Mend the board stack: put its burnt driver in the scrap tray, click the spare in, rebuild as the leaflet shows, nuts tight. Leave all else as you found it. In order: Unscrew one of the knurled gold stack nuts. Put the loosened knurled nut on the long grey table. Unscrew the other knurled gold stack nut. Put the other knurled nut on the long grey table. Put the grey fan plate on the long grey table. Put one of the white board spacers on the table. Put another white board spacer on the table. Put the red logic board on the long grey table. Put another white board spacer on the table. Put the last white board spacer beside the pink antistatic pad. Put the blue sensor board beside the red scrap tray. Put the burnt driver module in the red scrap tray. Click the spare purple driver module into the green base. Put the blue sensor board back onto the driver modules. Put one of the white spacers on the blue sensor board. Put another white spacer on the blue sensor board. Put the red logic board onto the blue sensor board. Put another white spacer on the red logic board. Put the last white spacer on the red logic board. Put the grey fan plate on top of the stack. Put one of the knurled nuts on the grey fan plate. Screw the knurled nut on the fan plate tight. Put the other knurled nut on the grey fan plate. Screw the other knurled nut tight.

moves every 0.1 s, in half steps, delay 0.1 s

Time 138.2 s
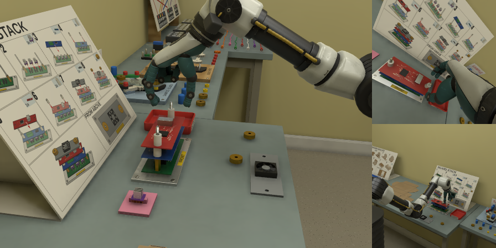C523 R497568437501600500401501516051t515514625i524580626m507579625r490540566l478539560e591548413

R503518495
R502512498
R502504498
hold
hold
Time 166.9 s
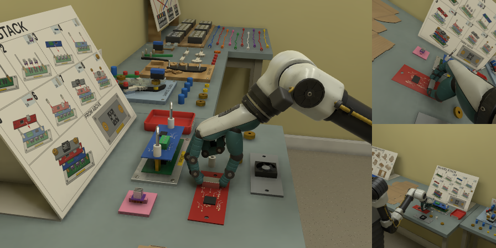C523 R516588396490598485402493520026t515526624i523566625m506566626r490543556l478542551e618570385

hold
R502498498t500506499i500497499m500497499
Rt500501500i500500501m500499500
R502496498t500498500i500502500m500502500
R502494498t500496500i500504500m500504500
R502488498t500493499i500507499m500508499r500499502l500499501
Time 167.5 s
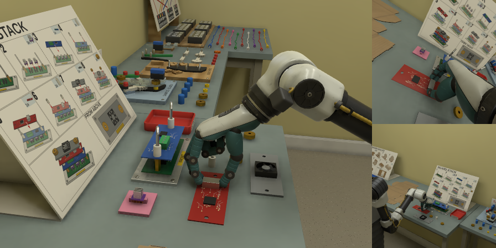C523 R516588396490598485402493520028t515525625i523567626m506567626r490543556l478542551e618570385

R502480500t500494500r500497503l501497503
R502470500t500498500i500503500m500504500r500498506l500499504
R502462500r500499504l500499503
R500446500504500497500m500499500r500500503l501499506
R497432507505498497500r500500502
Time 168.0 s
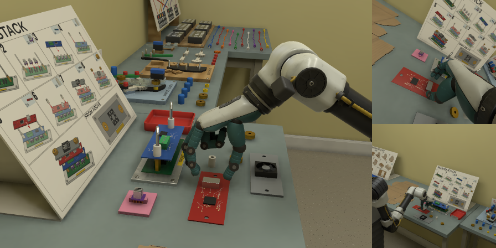C523 R516583397490598485402493520040t515519624i523574625m506575626r490540561l478540554e616569385

R488420523507498496500r500500502
R480418541507498496500r500500502
R469428559507498494500r500500502
R464446573507498494500r500500502
R462464581507500496500r500500502
